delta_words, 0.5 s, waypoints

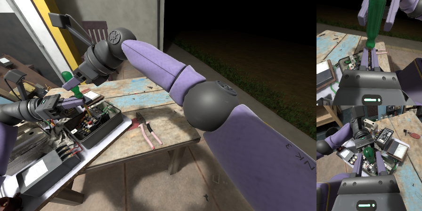R -233 149 256, -87 50 -7, -7 2 100, 31. L -244 214 253, 94 0 35, 35 -1 -94, 5. Camera 934, 0 68 74, 100 0 0

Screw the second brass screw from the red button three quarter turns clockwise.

R near 1 tipaway 0 close 30 L right 0 tipaway 0 close 5
